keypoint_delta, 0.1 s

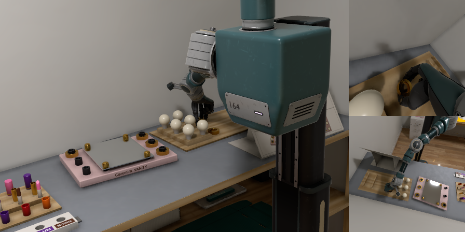R 66 654 1834, 0 100 0, 46 0 89, 43, tips 15 16 124, 24 73 125, 7 74 125, -10 40 66, -21 39 59. Base. Camera 677, -2 32 95, 100 7 0

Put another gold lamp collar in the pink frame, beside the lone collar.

R499497500508499514493499484t501513498i500494499m499495498r500500498l501500498 B500500500
